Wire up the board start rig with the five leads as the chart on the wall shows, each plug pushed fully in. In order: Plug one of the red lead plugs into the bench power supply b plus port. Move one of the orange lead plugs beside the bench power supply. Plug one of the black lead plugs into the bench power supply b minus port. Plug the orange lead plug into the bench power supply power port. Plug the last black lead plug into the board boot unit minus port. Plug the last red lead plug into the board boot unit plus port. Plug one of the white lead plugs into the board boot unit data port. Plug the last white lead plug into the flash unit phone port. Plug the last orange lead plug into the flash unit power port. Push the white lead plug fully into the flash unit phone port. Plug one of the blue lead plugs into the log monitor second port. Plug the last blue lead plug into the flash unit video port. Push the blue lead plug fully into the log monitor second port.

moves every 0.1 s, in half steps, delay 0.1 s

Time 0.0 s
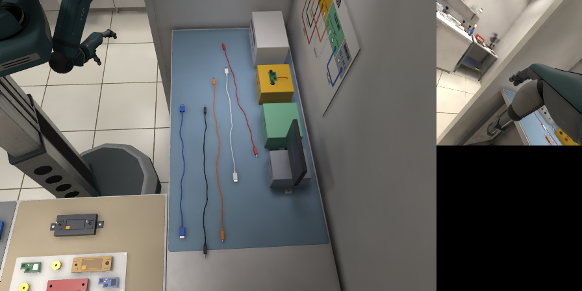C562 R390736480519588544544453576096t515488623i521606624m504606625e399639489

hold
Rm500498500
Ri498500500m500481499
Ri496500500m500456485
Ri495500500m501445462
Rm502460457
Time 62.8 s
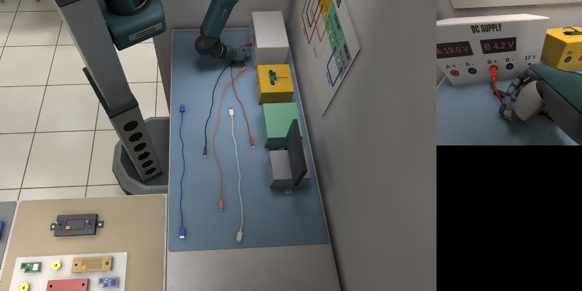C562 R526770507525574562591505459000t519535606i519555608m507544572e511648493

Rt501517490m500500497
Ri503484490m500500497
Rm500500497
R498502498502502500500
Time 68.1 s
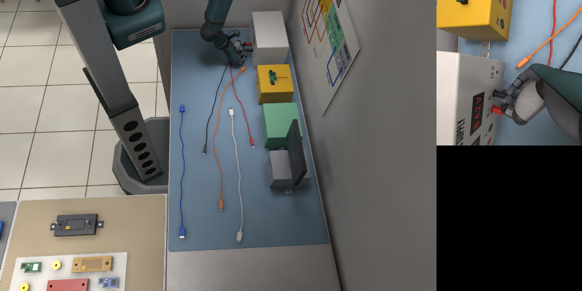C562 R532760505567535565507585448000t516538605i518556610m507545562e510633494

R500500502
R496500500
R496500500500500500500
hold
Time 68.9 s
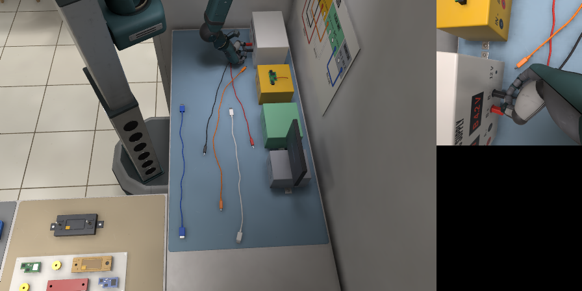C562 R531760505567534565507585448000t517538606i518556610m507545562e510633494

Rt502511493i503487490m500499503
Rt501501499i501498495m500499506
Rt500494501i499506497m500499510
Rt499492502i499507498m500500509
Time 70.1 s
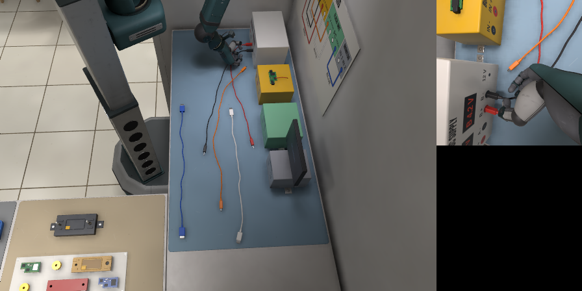C562 R525759501568535565507585448008t518531607i518564608m506544576e510633494

hold
hold
R481494479490490493500i500499500
R465492459479480485500
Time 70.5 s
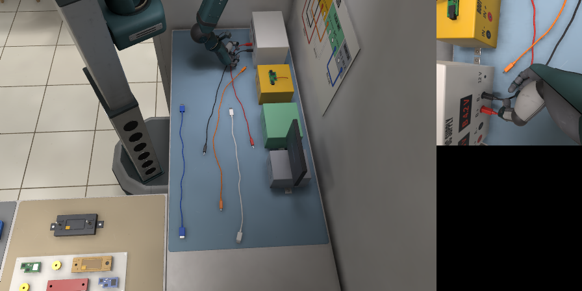C562 R523758500568534564506585448008t518531607i518564608m506544574e510633493

R475498458467470480500
R494506466461464477500
R504508472457462477500
R506508474455462479500
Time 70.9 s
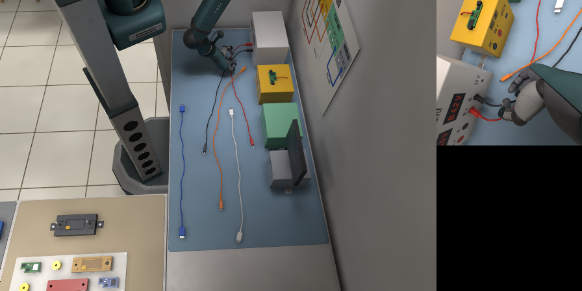C562 R518758493559541569529569434008t518531607i518563608m506544574e513639485

R506508472453462479500
R506508472453464479500
R508508474453464481500
R506508474451464483500
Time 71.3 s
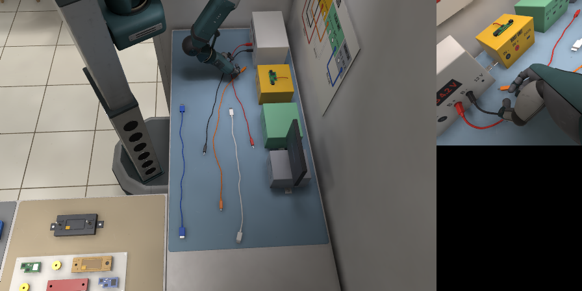C562 R519760487547557567558537428008t518531607i518563608m506544574e514643478

R506508474451466485500
R506508476453470485500
R505504486471480490500
hold
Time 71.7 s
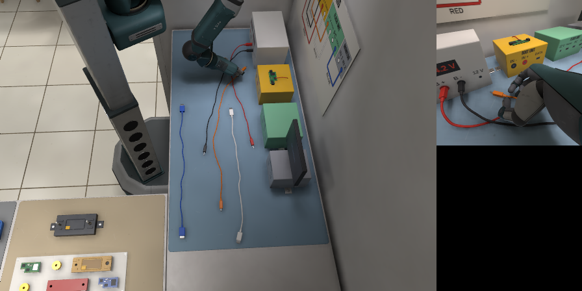C562 R520763481539575554578504438008t518531607i518563608m506544574e515646471

hold
R498500500500500500500
hold
R504502500
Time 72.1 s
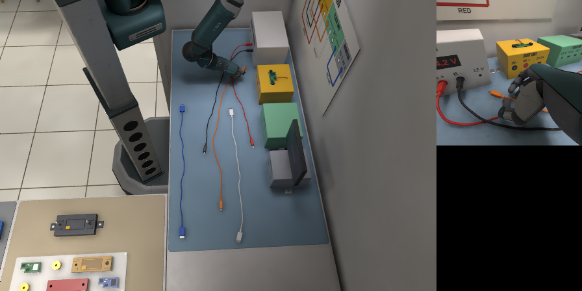C562 R520763480539577551580500440008t518531607i518563608m506544574e515646471

R524516508500498500500
R539530515
R529534510500498500500
R512532503
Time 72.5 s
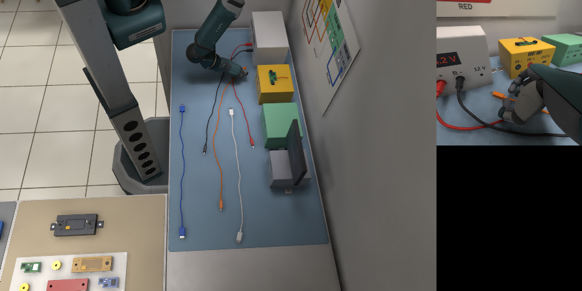C562 R525766482538576552581500441008t518531607i518563608m506544574e515647472

R502520500
hold
hold
Rt500505500i500495500
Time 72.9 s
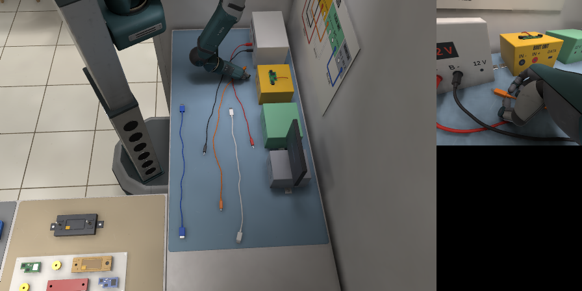C562 R526771482538576552581500441007t518531606i518563608m506544574e515651472

hold
Ri500495500
Ri500495500
Ri500495500
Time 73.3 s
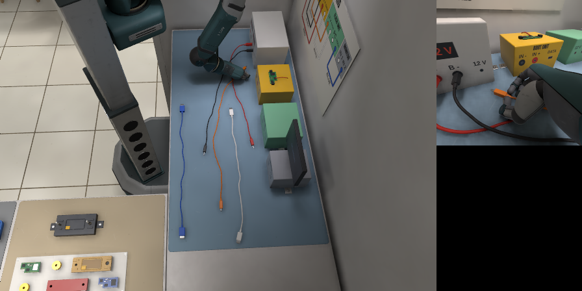C562 R526771482538576552581500441001t518535606i518559608m506544574e515651472

Rt500497500i501495500
Ri501494500
Ri501494499
Ri500495499
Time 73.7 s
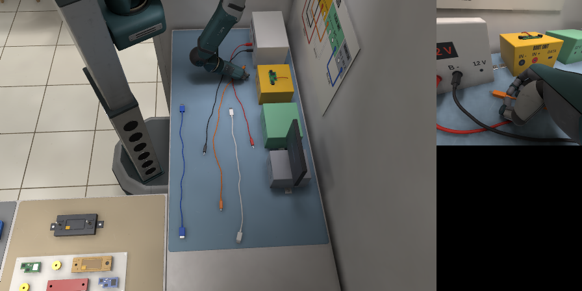C562 R526771482538576552581500441001t518533606i519554609m506544574e515651472

Rt500507497i501494496m500500499
Rt501514493i502489492m500500497
Rt502519490i504484488
R498502500m500500497
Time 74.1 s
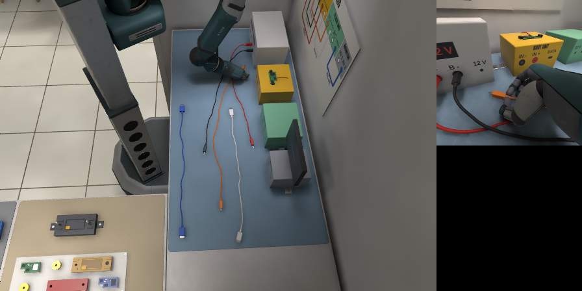C562 R526771482538576552581500441000t518534607i519554609m506544572e515651472

Rm500500497
Rt502519489i504483488m500500497
Rm500500497
hold
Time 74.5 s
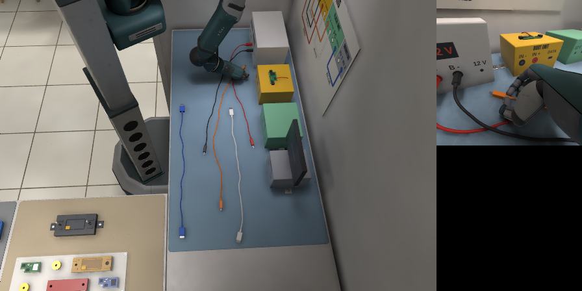C562 R526770482538576552581500441000t518534607i519554609m506544568e515651472

R498498502508506505500m500500497
R498488506519514511500
R499482510527520514500t501517490i503484489m500500497
R499480512529524516500t501513493i503488492m500500497
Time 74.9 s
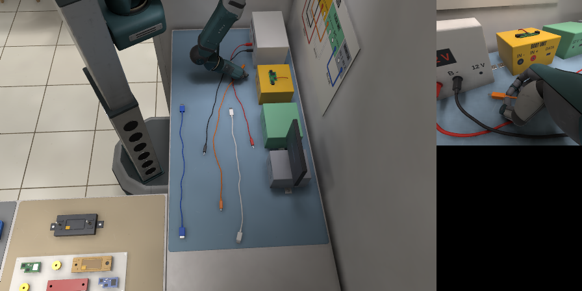C562 R526769483538573557576510436000t518534607i519554609m506544565e515649473

R497482512529524516500t501510495i502491494
R497486510529526516500m500501498
R497488510529526518500
R495490512527526518500i501490494m500501500
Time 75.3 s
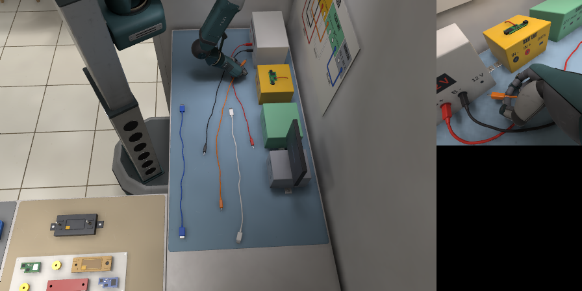C562 R526765486541564565561533428000t518534607i520554609m506544562e515642475

R497490512527526518500
R497490512525528518500
R497490512525528518500
R497492512523528518500
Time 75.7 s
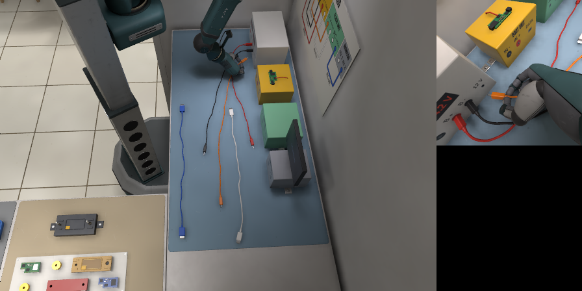C562 R525763489547556568540555427000t518534607i519554609m506545562e514636479

R499494512523530520500
R501494512521530519500
R503496512521530519500
R505498512519532517500
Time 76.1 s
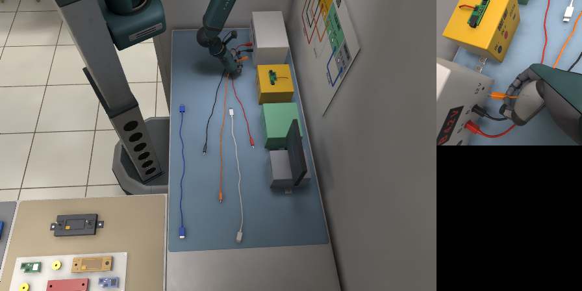C562 R525761491555552566514571431000t518534607i519554609m506545562e513630482

R505500510515524515500
hold
R502498500502502502500
R500500500500500500500
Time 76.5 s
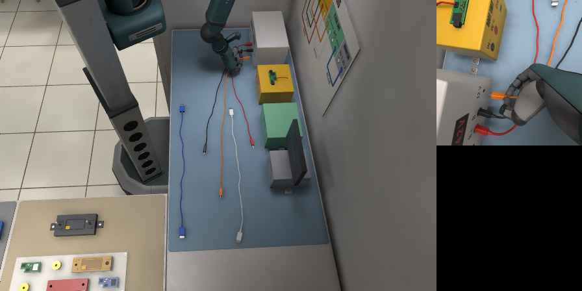C562 R526761493560551562499577437000t518534607i519554609m506545562e511627485

R500500500
hold
hold
R504502500504510506500
R508502503507518513500
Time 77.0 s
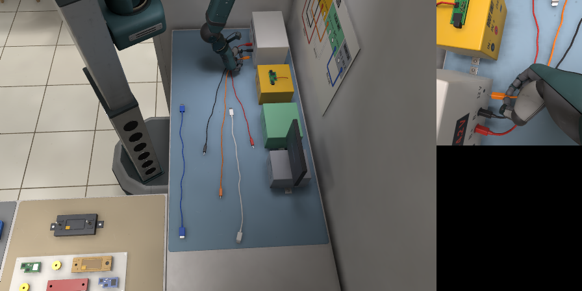C562 R526761493560551562499578437000t518534607i519554609m506545562e511627485

R512502503507516511500
R514502503504510506500
R514500501502506504500
R510498501
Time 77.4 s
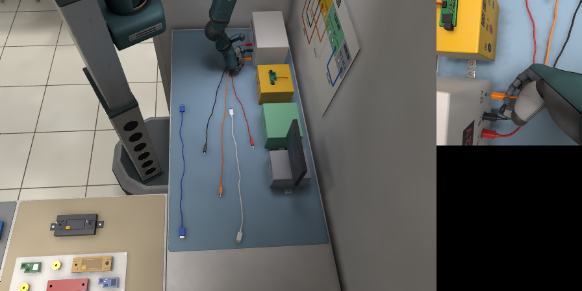C562 R529762493563553557487580441000t518534607i519554609m506545562e511625486

R506500500t501511494i502489493
Rt501512493i502488492
R504500500t502514492i503486491
Rt502516491i503485489
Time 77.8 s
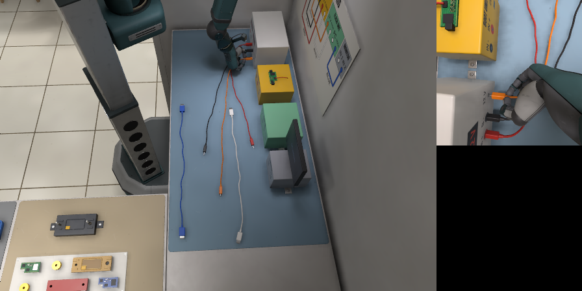C562 R530761493563553557485580442000t517534607i519554609m506545562e511624486

Rt502518489i504483487
R506500502t502519489i504482487
R510498503
R512498503502502498500
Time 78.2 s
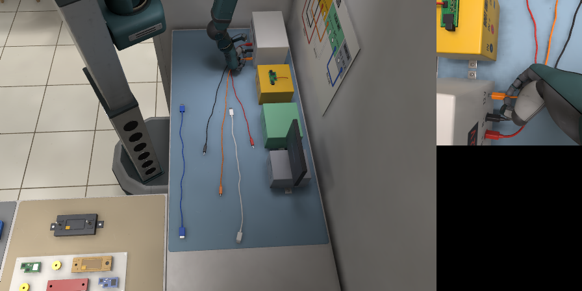C562 R530761493563553557485580442000t517535607i519554609m506545562e511624486

R514498503
R516498503
R518496505500500498500
hold
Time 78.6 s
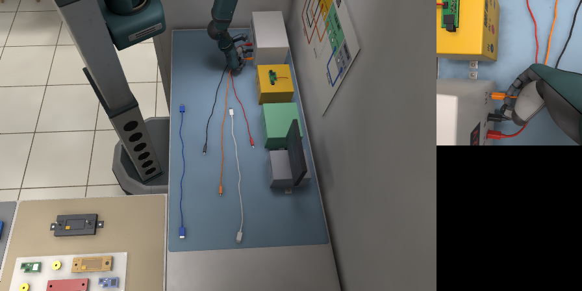C562 R531761493564553556485580442000t517535607i519554610m506545562e511624485

hold
R514500503500500498500
hold
hold
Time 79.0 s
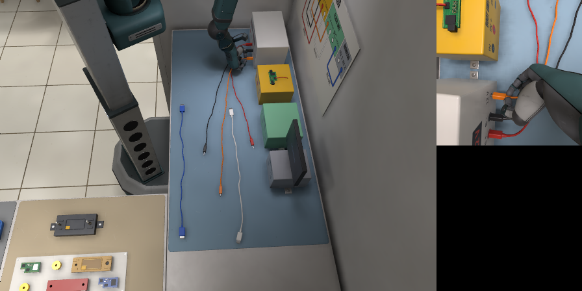C562 R531761493564553556485580442000t516535607i518554610m506545562e511624485

R516498505
R520498505
R524498506
R522498505
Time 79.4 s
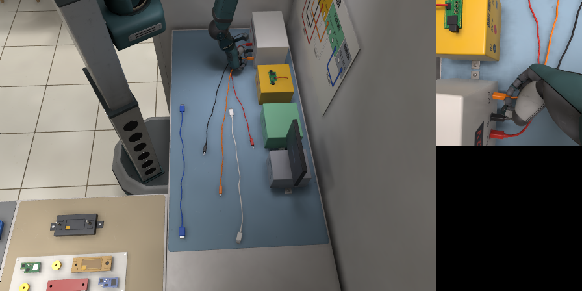C562 R532761493564552556485580443000t516535607i518555610m506545562e511624485

hold
hold
R514498505500500498500
R508500503
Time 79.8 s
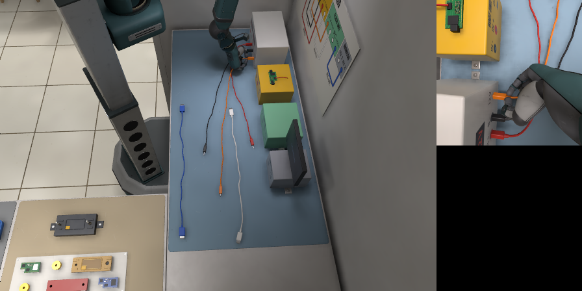C562 R532761493564553556484580442000t516535607i518555610m506545562e511623485

R502500500
R498500500
R496502500
Rt504517490i504482487
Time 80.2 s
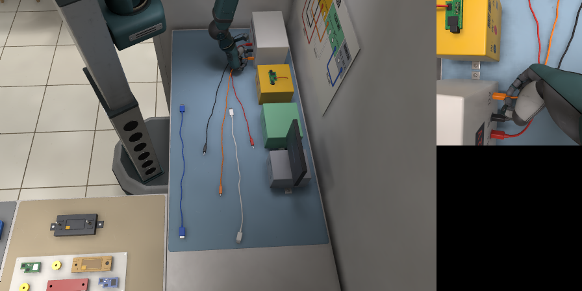C562 R532761493564552556485581443000t516535607i519554610m506545562e511624485

R498500502t503515492i503484489
Rt502511494i502488492
Rt502510495i502489493
hold
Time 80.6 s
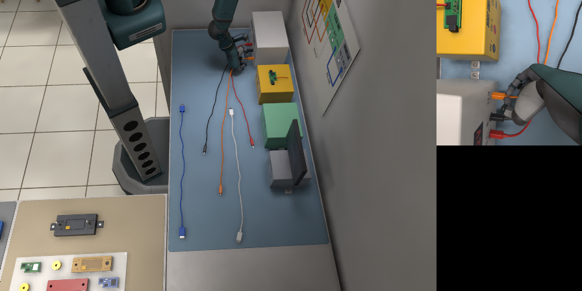C562 R531761493564552556485581443000t517535607i520554610m506545562e511624486

hold
Rt501511494i500488492
R500500500t501507496i500493494m500499503
Rt501500498i499501497m500499506
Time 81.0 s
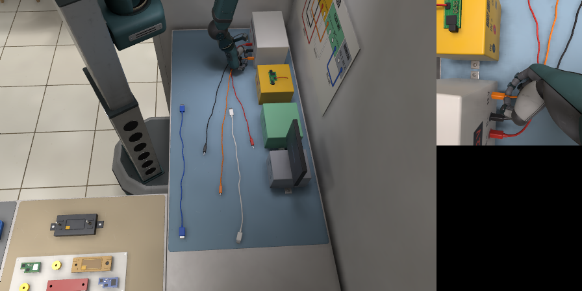C562 R531761493564552556485581443000t517535608i522554610m506545563e511624486

R500500498t500496500i497508498m500499510
Rt501495501i499509499m500501507
Rt500496500i498508500m500500507
R500500500t500499499i499503500m500500505
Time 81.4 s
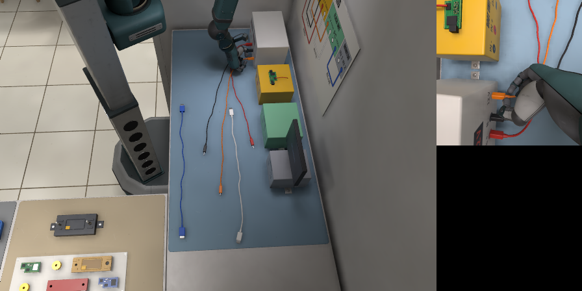C562 R531761493564552556485581443007t518531607i519562608m506544572e511624485

Ri499500500
R494498498m500500502
R467486484500504500500
R448476472
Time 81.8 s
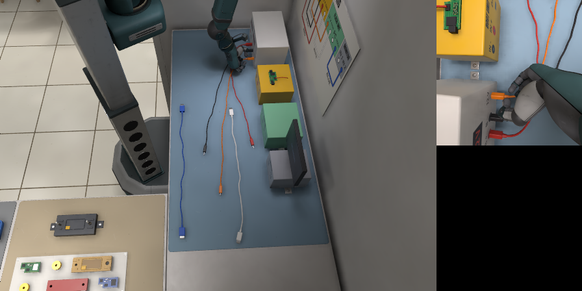C562 R530760493564552556485581443007t518531606i518563608m506543576e511624485

R463482481
Rm500500499
hold
hold
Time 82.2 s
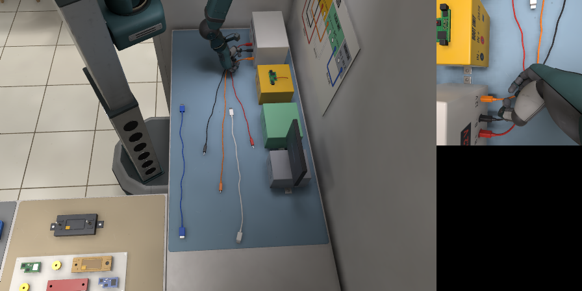C562 R524757489565552555484580443007t518531606i518563608m506543576e511622484

Rm500500499
R494498494498498500500t500498500i500501500m500500499
R478492474490486495500
R465486456481472491500
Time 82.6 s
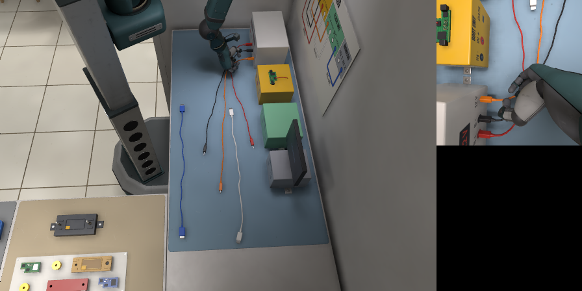C562 R523757488564553556486580441008t518530606i518564608m506543575e511622483

R473492450471458490500
R489502453465448490500
R499508458463446489500
R501508458461446489500
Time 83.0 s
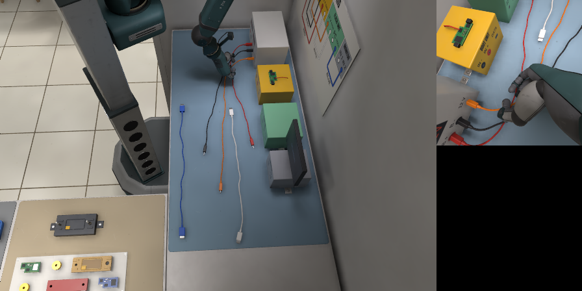C562 R518757479549562561514564424009t518529606i518564608m506543575e513623473

R499506458461446491500
R501506460458446493500
R501506462458446495500
R501506462458446497500
